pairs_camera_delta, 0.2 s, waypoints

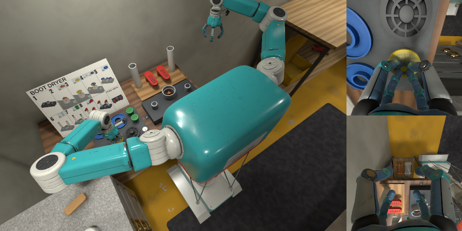R 230 -469 1059, 5 53 85, -22 83 -51, 60, tips 0 -37 123, 37 0 123, 0 37 123, -37 0 123. L -308 125 969, 6 52 85, 98 13 -15, 8, tips 0 11 123, 11 0 123, 0 -11 123, -10 0 123. Base. Camera 914, -6 -53 -85

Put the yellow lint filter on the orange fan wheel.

R: position x=+0 y=-1 z=+0 thumb thumb_x=+0 thumb_y=+0 thumb_z=+0 index index_x=+0 index_y=+0 index_z=+0 middle middle_x=+0 middle_y=+0 middle_z=+0 ring ring_x=+0 ring_y=+0 ring_z=+0 | L: position x=+11 y=-26 z=-20 rotation rx=-0.4 ry=+0.4 rz=+0.4 grip=-8 thumb thumb_x=+0 thumb_y=-13 thumb_z=-8 index index_x=-20 index_y=+0 index_z=-12 middle middle_x=+0 middle_y=+19 middle_z=-12 ring ring_x=+19 ring_y=+0 ring_z=-12 | base forward=+0 left=+0 turn_left=+0.1
